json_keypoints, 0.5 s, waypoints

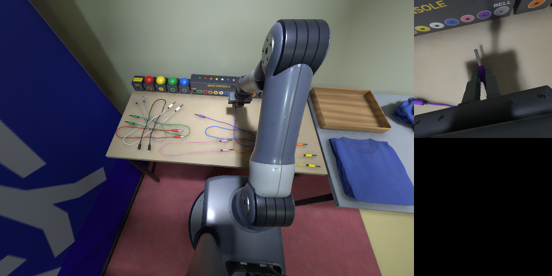R 582 49 64, 34 5 -94, 12 -99 -1, 12. Base. Head 5 62. Camera 5 159 729, 47 4 -88, 9 -100 0
{"arm": {"points": [540.9, 42.4, 176.9, 579.7, 64.9, 64.4, 583.6, 33.0, 64.0]}, "base": [0.0, 0.0, 0.000], "head": [0.087, 1.080]}

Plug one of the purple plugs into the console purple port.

{"arm": {"points": [575.0, 35.2, 152.5, 616.7, 46.2, 40.0, 616.8, 25.9, 39.9]}, "base": [-0.1, 0.1, 0.000]}
